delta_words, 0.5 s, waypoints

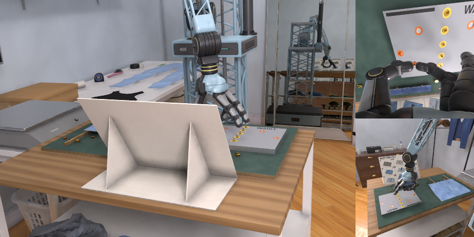R 101 438 1386, 4 100 -3, 83 -5 -55, 5, tips 0 -15 158, 30 114 165, 0 12 160, -30 115 164. Base. Camera 520, -2 29 96, 100 7 0

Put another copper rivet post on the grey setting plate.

R right 147 down 11 near 2 tipnear 1 tipright 1 close 4t500502499i500500500m500498499r500500500 B500500500
